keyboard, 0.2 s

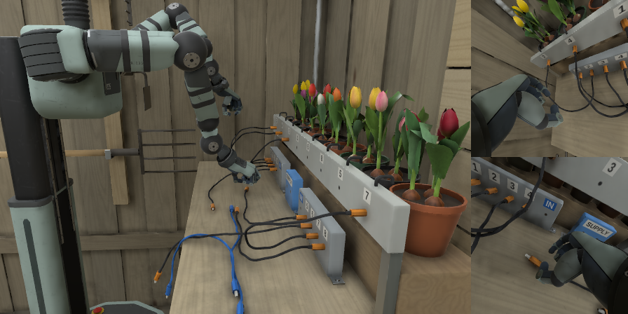R 35 364 1021, 6 91 41, 99 -1 -13, 12, tips 14 22 90, 14 57 91, 5 36 63, -8 34 55. L -13 167 1224, 0 100 0, -73 0 -68, 12, tips 14 -22 90, 14 -57 91, 6 -37 63, -8 -34 55. Base. Camera 1198, 0 26 97, 100 1 0

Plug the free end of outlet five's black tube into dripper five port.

R> d3 f13 w4 e1 x1
